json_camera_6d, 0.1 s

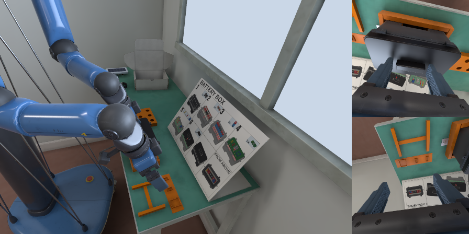R -56 158 546, 30 67 68, -37 -58 72, 94. L -144 45 735, 31 66 68, -37 -58 73, 72. Base. Camera 621, 8 -80 -60
{"right": {"position": [-0.056, 0.158, 0.546], "rotation": [-0.879, 0.471, -0.078, -0.374, -0.578, 0.725], "gripper": 0.094}, "left": {"position": [-0.144, 0.045, 0.735], "rotation": [-0.876, 0.478, -0.063, -0.369, -0.580, 0.726], "gripper": 0.072}, "base": [0.000, 0.000, 0.000]}

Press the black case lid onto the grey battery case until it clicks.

{"right": {"position": [-0.056, 0.158, 0.546], "rotation": [-0.879, 0.470, -0.079, -0.374, -0.578, 0.726], "gripper": 0.094}, "left": {"position": [-0.144, 0.045, 0.735], "rotation": [-0.878, 0.475, -0.065, -0.368, -0.580, 0.727], "gripper": 0.072}, "base": [0.000, 0.000, 0.000]}
